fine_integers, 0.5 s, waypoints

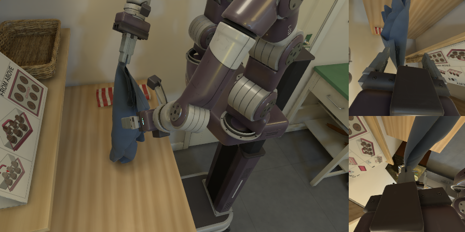R 382 -27 1359, 35 55 -76, -85 -15 -50, 4. L 360 147 1270, 35 -65 -68, 94 27 22, 90. Base. Camera 419 595 1755, -23 -66 -72, -97 25 7
38206,-2718,135886,-19715,14302,569,370,36047,14748,126954,15036,18016,-3880,8987,0,0,0

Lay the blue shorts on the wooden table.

38798,-3299,135927,-21004,13771,-1681,0,34806,12910,126020,13033,18830,-4785,8987,-8,10,13
